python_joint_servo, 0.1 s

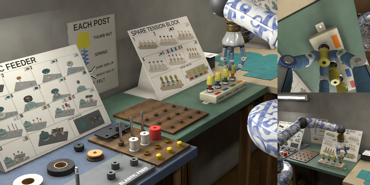R joints 14 68 -72 79 64 78 161, 407 -428 92, 0 0 -100, -38 93 1, 18, tips 0 -17 146, 16 9 146, -13 9 146. Torso joints 521. Base. Camera -34 1266 582, 44 -84 -32, -89 -45 -4
arm.servo_j([0.249, 1.189, -1.256, 1.378, 1.121, 1.362, 2.811])
arm.gripper.move(0.018)
arm.move_thumb(0.000, -0.017, 0.146)
arm.move_index(0.016, 0.009, 0.146)
arm.move_middle(-0.013, 0.009, 0.146)
torso.move(0.521)
base.move(0.000, 0.000, 0.000)

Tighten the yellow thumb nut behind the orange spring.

arm.servo_j([0.251, 1.189, -1.258, 1.371, 1.120, 1.367, 2.831])
arm.gripper.move(0.004)
arm.move_thumb(0.000, -0.016, 0.146)
arm.move_index(0.016, 0.008, 0.146)
arm.move_middle(-0.012, 0.009, 0.146)
